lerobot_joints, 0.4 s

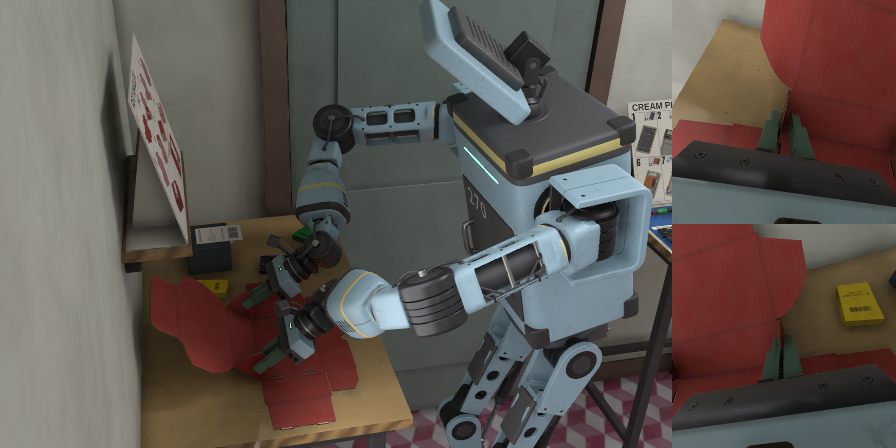R joints 100 25 -126 97 12 -62 118, 594 -138 52, 84 -1 -54, -2 -100 -2, 2. L joints 97 19 -118 90 25 -56 104, 600 75 48, 76 -7 -65, -7 -100 2, 16. Torso joints 495. Base. Camera 753 1320 1089, -21 -84 -50, -97 24 0
{"right_j1.pos": 99.6, "right_j2.pos": 24.6, "right_j3.pos": -125.8, "right_j4.pos": 97.3, "right_j5.pos": 12.2, "right_j6.pos": -62.1, "right_j7.pos": 118.2, "right_grip.pos": 2, "left_j1.pos": 97.0, "left_j2.pos": 19.2, "left_j3.pos": -117.9, "left_j4.pos": 90.4, "left_j5.pos": 24.5, "left_j6.pos": -56.3, "left_j7.pos": 104.0, "left_grip.pos": 14, "t1.pos": 494.7, "forward.pos": 0.0, "left.pos": 0.0, "turn_left.pos": 0.0}

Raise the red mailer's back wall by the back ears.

{"right_j1.pos": 99.3, "right_j2.pos": 24.5, "right_j3.pos": -125.9, "right_j4.pos": 97.0, "right_j5.pos": 11.6, "right_j6.pos": -62.3, "right_j7.pos": 118.4, "right_grip.pos": 3, "left_j1.pos": 92.8, "left_j2.pos": 16.8, "left_j3.pos": -99.3, "left_j4.pos": 73.5, "left_j5.pos": 65.2, "left_j6.pos": -63.1, "left_j7.pos": 61.6, "left_grip.pos": 14, "t1.pos": 494.4, "forward.pos": 0.0, "left.pos": 0.0, "turn_left.pos": 0.0}
